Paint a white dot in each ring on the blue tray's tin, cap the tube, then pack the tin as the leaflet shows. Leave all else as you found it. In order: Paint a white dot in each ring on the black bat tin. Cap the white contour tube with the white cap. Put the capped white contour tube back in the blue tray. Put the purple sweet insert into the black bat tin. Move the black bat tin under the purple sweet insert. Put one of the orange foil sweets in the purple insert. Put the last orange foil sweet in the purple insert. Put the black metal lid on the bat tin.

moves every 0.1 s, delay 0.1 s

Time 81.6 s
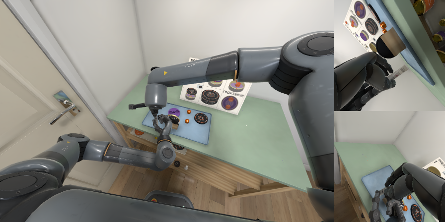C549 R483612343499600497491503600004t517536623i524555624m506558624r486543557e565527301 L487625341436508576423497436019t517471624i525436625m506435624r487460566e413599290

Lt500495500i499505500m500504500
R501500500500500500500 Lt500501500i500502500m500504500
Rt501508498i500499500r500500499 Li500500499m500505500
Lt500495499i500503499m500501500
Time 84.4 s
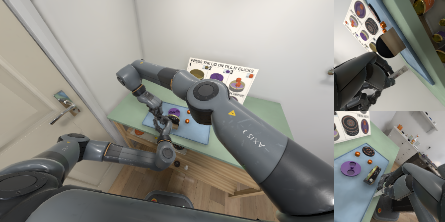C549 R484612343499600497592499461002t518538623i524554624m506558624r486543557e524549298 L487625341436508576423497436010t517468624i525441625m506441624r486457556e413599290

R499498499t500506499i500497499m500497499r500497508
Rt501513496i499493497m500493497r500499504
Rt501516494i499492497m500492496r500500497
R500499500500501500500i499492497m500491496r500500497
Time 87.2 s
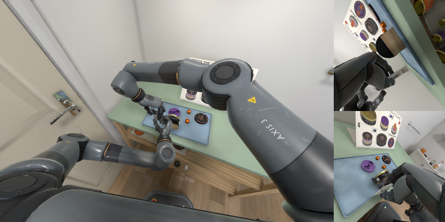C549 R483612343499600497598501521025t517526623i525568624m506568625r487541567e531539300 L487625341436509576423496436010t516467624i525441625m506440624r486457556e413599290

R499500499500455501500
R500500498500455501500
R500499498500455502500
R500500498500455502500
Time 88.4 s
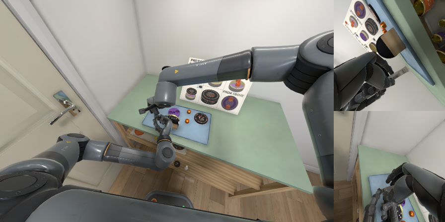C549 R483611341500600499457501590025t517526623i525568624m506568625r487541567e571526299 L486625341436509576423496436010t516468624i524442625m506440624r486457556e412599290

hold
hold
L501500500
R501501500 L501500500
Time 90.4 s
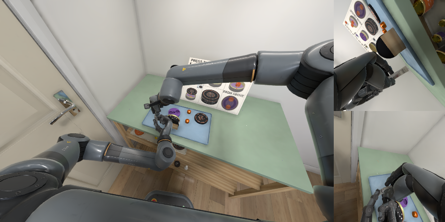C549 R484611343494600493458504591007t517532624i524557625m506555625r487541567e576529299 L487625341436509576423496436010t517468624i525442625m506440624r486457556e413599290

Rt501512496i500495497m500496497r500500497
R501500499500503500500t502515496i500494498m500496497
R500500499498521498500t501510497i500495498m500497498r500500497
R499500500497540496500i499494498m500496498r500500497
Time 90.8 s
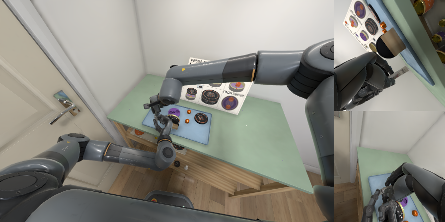C549 R484612343493600493463504593004t517536623i524557625m506554624r487541564e575528298 L487625341436509576423496436010t517467624i524442625m506440624r486457556e413599290

R499500501497549496500i499492497e456488506
R499500501498550496500t501511497m500495498r500500497
R500500501497550495500t501513496i499492497r500500497
R501500501497551495500m500495497
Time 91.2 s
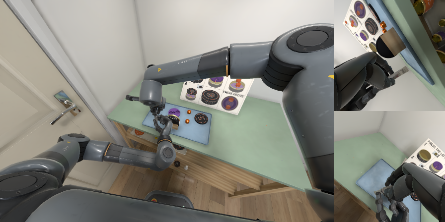C549 R484612344493599493534509593004t517535623i524557624m506554624r487541561e560525301 L487626341436509576423496436010t517467624i524442625m506440624r486457556e413599290

R501500500497550496500t502514495i499491497m500494497r500501497
R500500500497550496500
R500500500497550496500
R500500500497549496500r500501499
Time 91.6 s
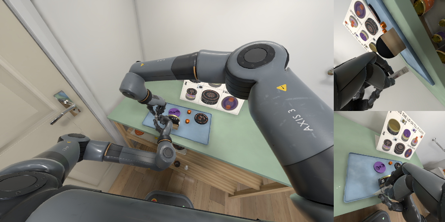C549 R484612344493600493590509542003t517536623i524557624m506553624r487542557e542531302 L487626341436509576423496436010t516467624i524442625m506440625r486457556e413599290

R500500500497549496500
R501500500497545496500t501510497i499493498m500496498
R501500500498528498500t500503499i500498499m500498499
Rt500499500i500501500m500501500r500499500
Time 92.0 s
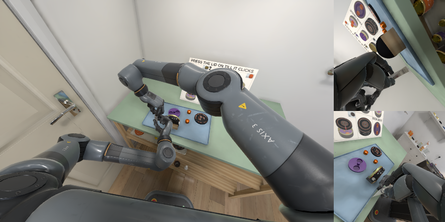C549 R485612344494600492596504471004t517535623i524557625m506554624r486542557e528545300 L487626340436509576423496436010t516467624i524442625m506440625r486457556e413599290

Rt500499500m500501500
Rt500499500i500502500m500502500
R500500500t500498500i500502500m500502500
Rt500494500i501507500m500508500r500500502
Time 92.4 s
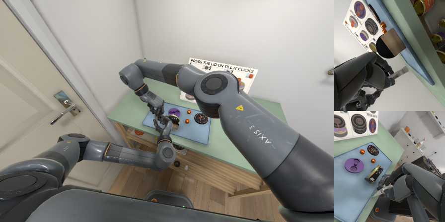C549 R485612344493600493596504471008t517533623i525559625m506556624r487542557e528545300 L487626341436509576423496436010t516467624i524442625m506440625r486457556e413599290

Rt500490500i501509500m500512500r500499505
Rt500492500i501507500m500510500r500499507
Rt500497500
R500500500500497500500r500500505
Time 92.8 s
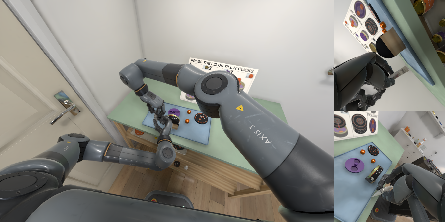C549 R485612344493600493596504471026t516524623i525567625m506567624r487540563e528545300 L487626341436509576423496436010t517467624i524442625m506440625r486457556e413599290

R500500500501479501500t500502501
R500500500503460503500 Lt503483495i499512495
R500499500503452504500r500500501
R500499499503451504500
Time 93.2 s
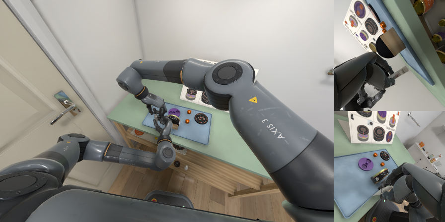C549 R485612344494600493599507512025t517526624i525567625m506568624r487541566e533539301 L487626341436509576423496436010t517468624i524442625m506440625r486457556e413599290

R500499499503450504500
R500500499503451503500
R500500499503451503500
R500500499503450504500
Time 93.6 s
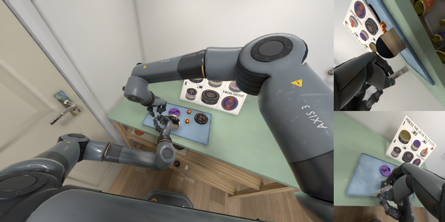C549 R484612344494600493554509583025t517526624i525567625m506568624r487540566e551526301 L487626341436509576423496436010t517468624i524442625m506440624r486457556e413599290

R500499499502451504500
R500500499502452504500
R500500499503451505500
R501500499503454504500
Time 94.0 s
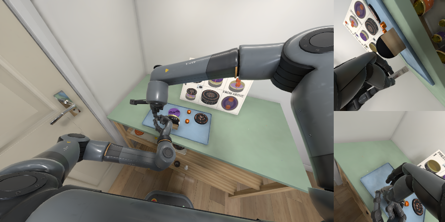C549 R484612343495600493491507599025t517526624i525567625m506568624r487540566e565525300 L487626341436509576423496436010t517468624i524442625m506440624r486457556e413599290

R501500500502472503500
R501500501500491502500
hold
hold
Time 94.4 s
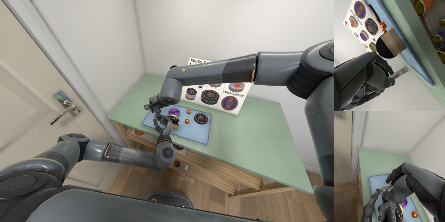C549 R484612343494600493457503590025t517526624i525567625m506568624r487540566e576529298 L487626341436509576423496436010t517468624i524442625m506440624r486457556e413599290

hold
hold
R499501500500500499500
R498501500499500498500t500504500i500497500m500498501
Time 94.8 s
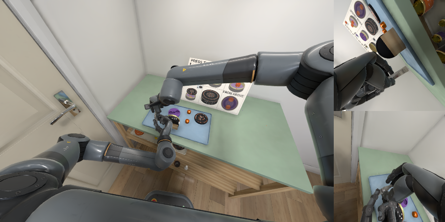C549 R484612343494600493457504590025t517526624i525567625m506568624r487540566e576529299 L487626341436509576423496436010t517468624i524442625m506440624r486457556e413599290

Rt500506500i500495500m500496501
Rt500506500m500495500
R500500500t500506500i499495500m500494500
Rt500505500i499495500m500494500
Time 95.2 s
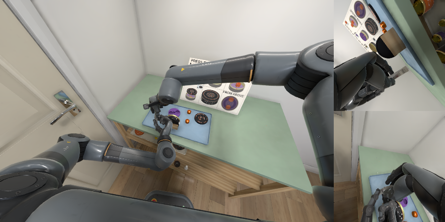C549 R484612343495600492457505590015t517532624i525563625m506563625r487540566e575529299 L487626341436509576423496436010t517468624i524442625m506440624r486457556e413599290

Rt500506500i499495500m500495500
Rt500506500i499494500m500494500
Rt500501499i499494499m500494499
Rt501506498i500497499m500497499
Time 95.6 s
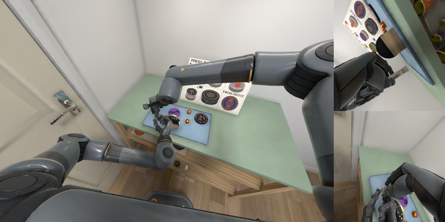C549 R484612343495600492457505590006t516535625i524558625m506558626r487540566e575529299 L487626341436509576423496436010t517468624i524442625m506440624r486457556e413599290

Rt502513495i500496498m500496497r500500498
Rt503520493i500494497m500495496r500500497
Rm500493496
R500500500500503500500t502517494i499492497r500500497
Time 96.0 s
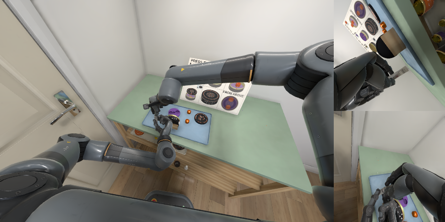C549 R484612343495600492457505590004t517538623i524558625m506557624r487540564e575529299 L487626341436509576423496436010t516468624i524442625m506440624r486457556e413599290

R500500500499518498500i499491497r500500497
R500500500498534497500e469485503
R499500500498542496500r500500497
R499499501499543496500
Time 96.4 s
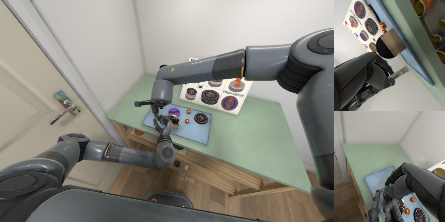C549 R484612343495600492491508599003t517538623i524558625m506557624r487540561e568525300 L487625341436509576423496436010t516468624i524442625m506440624r486457556e413599290

R500500501499543496500
R501500501498543496500r500501498
R501500500498543495500
R500500500498542496500
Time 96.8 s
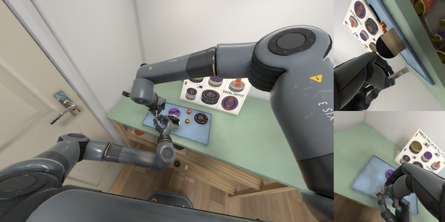C549 R484612344495600492554510584003t517538623i524558625m506557624r487541558e552525301 L487625341436509576423496436010t516468624i524443624m506440624r486457556e413599290

R500500500498537496500r500501498
R500500500498532497500
R501500500499529497500 Lt505482495m500505499
R501500500499529497500
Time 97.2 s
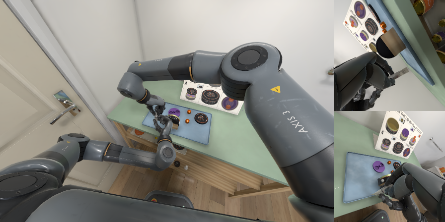C549 R484612344495600492590508542004t515538623i524557624m506558625r486542556e540532301 L487625341436509576423496436010t516468624i524443624m506440624r486457556e413599290

R501500500499529498500
R500500500499527498500i500494497m500490495r500501500
R500500500499516498500t505511497i500498499m500492496
hold
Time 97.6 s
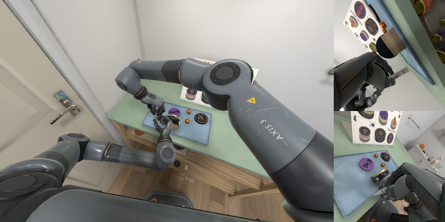C549 R484612344496600492600504502003t514538623i524555623m506559625r486543556e531540300 L487625340436508576423496436010t517469624i524443624m506441624r486457556e413599290

R501500499t506512496
Rt506515495i500496499m500491496
Rt506516494
Rt505513496m500493497 Lt503483495i499510497m500504499
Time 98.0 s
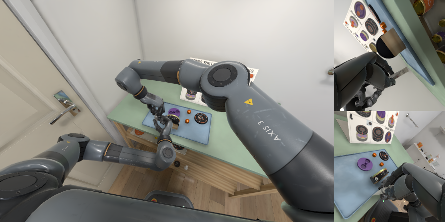C549 R484612344496600492600504502003t514537623i524555624m506558625r486543556e531540300 L487625340436508576423496436010t517469625i524443624m506441624r486457556e413599290

R500500500500501500500t502504499i500499499m500497499 Lt503485495i499508497m500503499
R500500500500502500500t500499500i500501500m500501500 Lt503487496m500502499
R500500500500502500500t500498500i500502500 Li499507497
R501499500500502500500i500503500m500502499 Lt502488497
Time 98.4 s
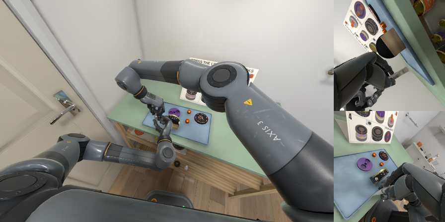C549 R484612344496600492600504500007t514535624i524556624m506560625r486543556e530540300 L487625341436508576423496436011t517468624i524442625m506440624r486457556e413599290

R501493500t500498500i500503500m500503500 Lt502489497i499507498m500502500
R501486501t501494500i501507500m500506500r500499502
R502479501t502490500i501508501m500507500r500499505 Lt502490497
R506477498500502500500t502498500i500502501m500501500r500499505
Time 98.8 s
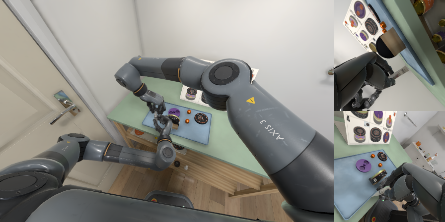C549 R485608344496600492600504499015t514531624i525561624m506564625r486543557e531539300 L487625341436509576423496436011t517468624i525441625m506439625r486457556e413599290

R523486488500511500500t502495500i500505501m500503500r500499505e525481504
R542498477500520499500t501494500i501507500m500506500r500499505e541480506 Li499507498
R553505472499525499500i501508500r500499504e550480503 Lt502491498
R555507470499526499500r500499503e552485500 L502500501500499499500
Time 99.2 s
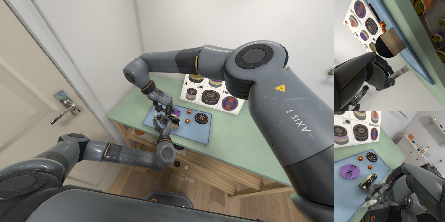C549 R500604336494600494596504474031t516523624i526570625m506571625r487541565e548529302 L487626341436509576423496436011t517468624i525441625m506440625r486457556e413599290

R554507469499527498500r500499502e555492497 L500499504502495496500
R553507469498526498500e556496493 L499499508503491491500
R554507469498526499500e556497488 L500498513504486486500
R555507470499526499500e556497482 L500498517505483483500e523518493
